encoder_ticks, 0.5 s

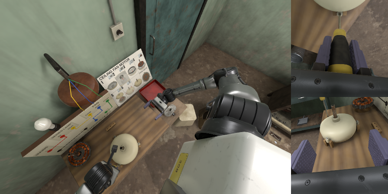R joints -17 62 -33 106 -20 46 -133, 277 -253 1000, 26 96 -9, 96 -26 0, 94. L joints 58 38 -99 131 -128 87 13, 289 119 1019, 0 1 -100, -99 -10 0, 29. Torso joints 547. Base. Camera 193 -52 1675, 23 -37 -90, -85 -53 0
1856,2748,1676,3255,1825,2569,536,94,2703,2481,921,3541,588,3035,2191,29,547,0,0,2048

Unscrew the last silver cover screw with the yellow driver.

1855,2750,1677,3256,1826,2569,536,94,2586,2486,1045,3542,549,3104,2745,0,546,0,0,2048
